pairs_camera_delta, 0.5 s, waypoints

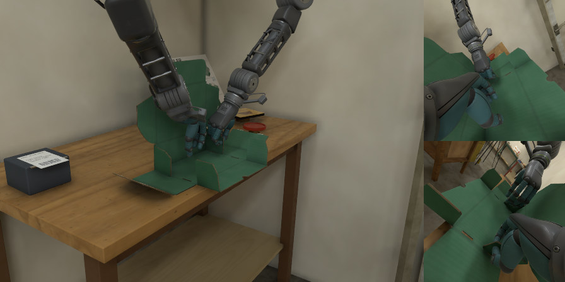R 25 13 1258, -14 87 47, -61 30 -73, 0, tips 13 38 108, 19 52 106, 7 46 60, -10 43 56. L -50 21 1097, -6 89 45, -40 40 -83, 36, tips 15 -22 125, 21 -72 125, 4 -73 125, -12 -73 122. Base. Camera 419, 1 -95 -30

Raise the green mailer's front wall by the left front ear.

R: position x=-1 y=+9 z=+11 rotation rx=+0.0 ry=+0.1 rz=-0.2 thumb thumb_x=+7 thumb_y=+23 thumb_z=-16 index index_x=+3 index_y=-14 index_z=-10 middle middle_x=+0 middle_y=+0 middle_z=+3 ring ring_x=+0 ring_y=+0 ring_z=+0 | L: position x=+13 y=-14 z=-47 rotation rx=+7.7 ry=+2.1 rz=+7.9 grip=+1 thumb thumb_x=+0 thumb_y=+0 thumb_z=+0 index index_x=+0 index_y=+0 index_z=+0 middle middle_x=+0 middle_y=+0 middle_z=+0 ring ring_x=+0 ring_y=+0 ring_z=+0 | base forward=+0 left=+0 turn_left=+0.0
